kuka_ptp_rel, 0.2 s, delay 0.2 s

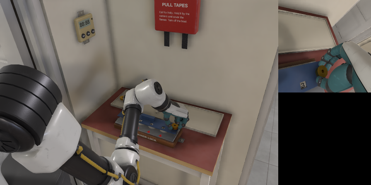R joints 12 15 94 -18 -89 61, 457 -406 930, 0 1 -100, 44 -90 -1, 19, tips 15 29 124, 24 64 125, 6 63 125, -9 41 58, -21 40 53. Torso joints 452. Base. Camera -213 -405 1525, 82 16 -54, 15 -99 -6

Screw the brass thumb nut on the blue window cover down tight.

PTP_REL {A1 6.72, A2 -0.87, A3 -10.30, A4 -0.53, A5 -8.32, A6 17.17}
GRIP(4.1)
SET_ring({ring_x -0.1, ring_y 0.9, ring_z -1.0})
